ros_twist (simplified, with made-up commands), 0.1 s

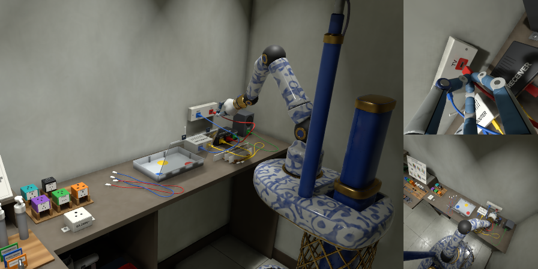R 696 -121 967, 84 3 -54, -55 1 -84, 0, tips 0 -6 146, 9 4 147, -8 4 147. Base. Camera -652 1164 1556, 70 -61 -36, -64 -77 5

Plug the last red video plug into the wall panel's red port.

twist: {linear: {x: 0.029, y: -0.004, z: -0.003}, angular: {x: -0.03, y: 0.16, z: 0.14}}
gripper: {position: 0.000}
thumb: {thumb_x: 0.000, thumb_y: 0.000, thumb_z: 0.000}
index: {index_x: 0.000, index_y: 0.000, index_z: 0.000}
middle: {middle_x: 0.000, middle_y: 0.000, middle_z: 0.000}
cmd_vel: {linear: {x: 0.000, y: 0.000}, angular: {z: 0.00}}
